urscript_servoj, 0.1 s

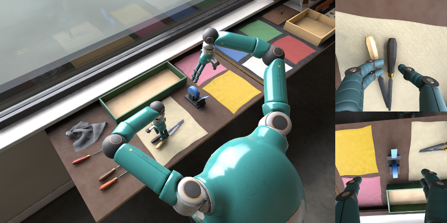R joints 132 77 -85 89 -70 99 131, 543 -274 250, 0 0 -100, 0 100 0, 126, tips 0 -75 146, 12 74 147, -12 74 147. L joints 119 51 -93 101 -84 73 76, 495 74 31, -1 -1 -100, 100 3 -1, 30, tips 0 24 145, 12 -23 146, -12 -23 146. Torso joints 370. Base. Camera -69 425 1119, 49 -35 -80, -61 -79 -2
servoj([2.3084, 1.3415, -1.4835, 1.5479, -1.2259, 1.7211, 2.2932]) # right
rq_move(0) # right
set_thumb([0.000, -0.075, 0.146]) # right
set_index([0.012, 0.074, 0.147]) # right
set_middle([-0.012, 0.074, 0.147]) # right
servoj([2.0693, 0.8914, -1.6235, 1.7681, -1.4675, 1.2692, 1.3304]) # left
rq_move(195) # left
set_thumb([0.000, 0.024, 0.145]) # left
set_index([0.012, -0.023, 0.146]) # left
set_middle([-0.012, -0.023, 0.146]) # left
set_torso([0.370])
set_base([0.000, 0.000, 0.0000])

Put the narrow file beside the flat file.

servoj([2.0782, 0.9009, -1.6172, 1.7761, -1.4581, 1.2782, 1.3291]) # left
rq_move(177) # left
set_thumb([0.000, 0.029, 0.145]) # left
set_index([0.012, -0.028, 0.147]) # left
set_middle([-0.012, -0.028, 0.146]) # left
